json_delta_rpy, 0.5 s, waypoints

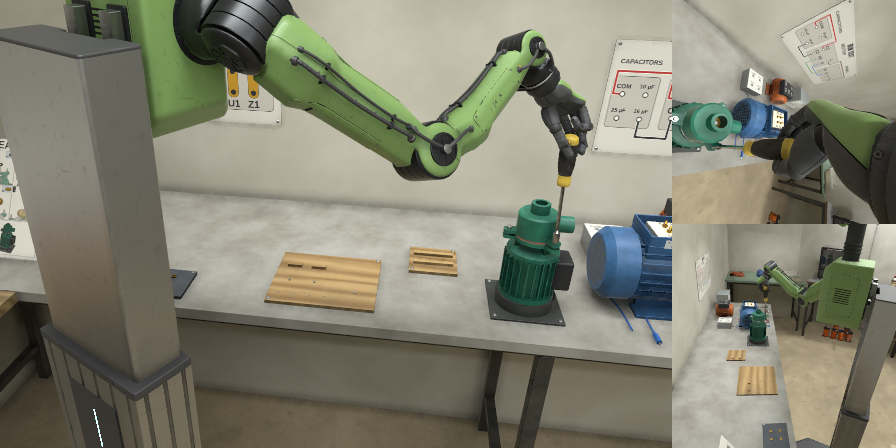R 608 -492 381, -16 -53 -83, 98 -15 -10, 23, tips 14 27 125, 24 67 125, 7 62 126, -10 40 66. Base. Camera -530 -760 767, 72 52 -46, 60 -80 2

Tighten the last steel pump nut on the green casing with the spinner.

{"arm": {"position": {"x": 0.3, "y": -3.6, "z": 0.4}, "rotation": {"roll": 24.8, "pitch": -2.1, "yaw": -43.4}, "grip": 0.20, "thumb": {"thumb_x": 0.2, "thumb_y": -1.4, "thumb_z": -0.2}, "index": {"index_x": -0.1, "index_y": 1.5, "index_z": -0.2}, "middle": {"middle_x": 0.0, "middle_y": -11.5, "middle_z": 0.1}, "ring": {"ring_x": 0.0, "ring_y": 0.0, "ring_z": 0.1}}}
